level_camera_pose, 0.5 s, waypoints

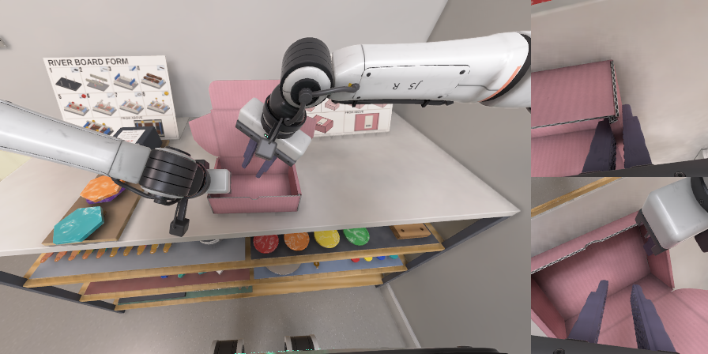R -30 302 328, -31 90 31, -82 -42 40, 32. L -142 385 332, -2 80 59, -100 -1 -3, 9. Base. Camera 420, 0 72 70, 100 0 0
R492576332469590531418458540032 L465596333498580559400499497009 B500500500

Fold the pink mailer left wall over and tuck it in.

R470576342453587516436454561032 L465597333498581559400499498007
